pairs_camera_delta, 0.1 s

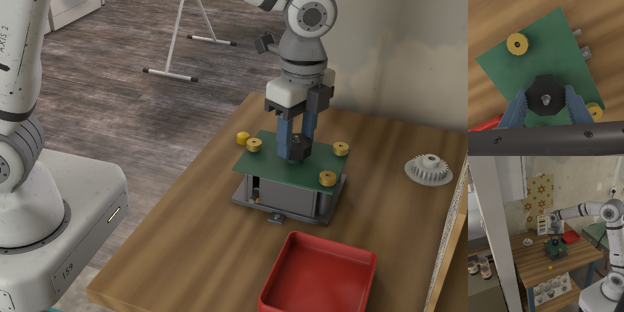R 101 -21 836, -1 83 56, 72 -38 58, 47. Base. Camera 1412, 0 -83 -56

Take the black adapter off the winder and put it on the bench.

position x=+0 y=-32 z=-18 rotation rx=+0.0 ry=+0.1 rz=+0.0 grip=-9 | base forward=+0 left=+0 turn_left=+0.0
